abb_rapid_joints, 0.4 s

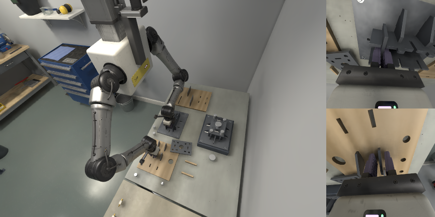R joints 31 59 -99 115 28 -57 -10, 212 -289 28, 0 0 -100, -100 1 0, 22. L joints 30 13 -93 100 29 -86 90, 239 -38 46, 1 0 -100, 1 100 0, 6. Torso joints 595. Base. Camera 556 -600 1022, -34 55 -76, 91 38 -13
T_ROB_R: MoveAbsJ [30.6,59.3,-98.6,115.3,27.6,-57.0,-10.4], vmax, fine, tool0;
T_ROB_R: g_MoveTo 21.5;
T_ROB_L: MoveAbsJ [30.3,12.5,-92.6,99.6,29.2,-86.1,90.2], vmax, fine, tool0;
T_ROB_L: g_MoveTo 5.8;
Set_torso [594.7];
Set_base [0.0,0.0,0.0];

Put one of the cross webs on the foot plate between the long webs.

T_ROB_R: MoveAbsJ [30.5,59.4,-98.6,115.4,27.5,-56.9,-10.4], vmax, fine, tool0;
T_ROB_R: g_MoveTo 0.0;
T_ROB_L: MoveAbsJ [30.2,12.5,-92.6,99.3,29.4,-85.9,90.0], vmax, fine, tool0;
T_ROB_L: g_MoveTo 21.8;
